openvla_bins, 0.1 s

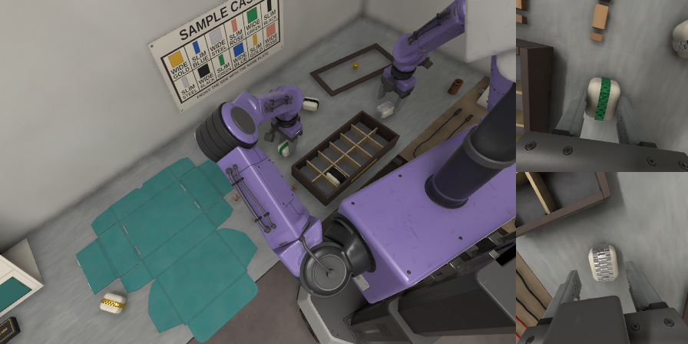R 457 -244 1002, 10 51 86, -49 -72 48, 66. L 98 -95 981, 9 51 86, -66 -61 44, 43. Base. Camera 846, -10 -50 -86

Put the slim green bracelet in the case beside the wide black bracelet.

128 128 128 128 128 128 179 128 128 128 128 128 128 82 128 128 128
